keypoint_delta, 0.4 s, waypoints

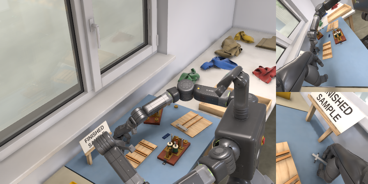R -135 1171 1271, 0 100 0, -100 0 8, 7, tips 17 31 106, 18 62 107, 6 44 74, -10 41 66, -21 39 59. L -114 975 954, 0 100 1, -25 1 -97, 17, tips 15 -24 124, 15 -69 126, 7 -43 74, -10 -40 66, -21 -40 59. Base. Camera 1167, -2 54 84, 100 4 0

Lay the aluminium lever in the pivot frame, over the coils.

R501501499493501501506501501t500505500i500495500m499500500r500500500l500500500 L500500500499501496501501504t500500500i500500500m500500499r500500500l500500500 B500500500
